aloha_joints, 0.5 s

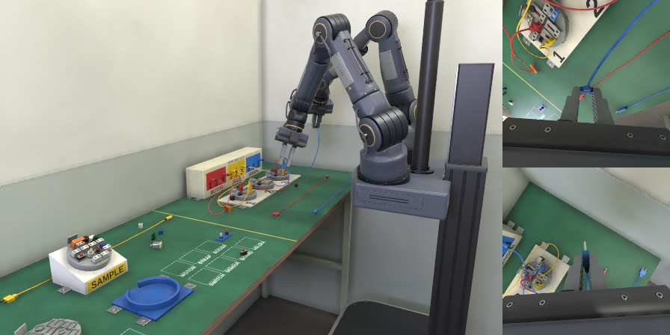R joints -66 39 -77 116 -6 34 55, 442 -277 233, 26 -37 -89, -81 -59 1, 9. L joints -37 41 -11 110 -43 54 8, 416 114 146, 11 38 -92, -77 -55 -32, 18. Torso joints 535. Base. Camera -165 1402 483, 47 -85 -24, -87 -49 -1
[-0.643, 0.721, -0.190, 1.916, -0.748, 0.938, 0.132, 0.16, -1.150, 0.674, -1.339, 2.023, -0.101, 0.587, 0.957, 0.09, 0.535, 0.000, 0.000, 0.000]

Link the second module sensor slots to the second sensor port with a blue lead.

[-0.768, 0.764, -0.314, 1.853, -0.750, 0.553, 0.698, 0.00, -0.860, 0.469, -1.027, 1.694, -0.158, 0.707, 0.429, 0.00, 0.535, 0.000, 0.000, 0.000]
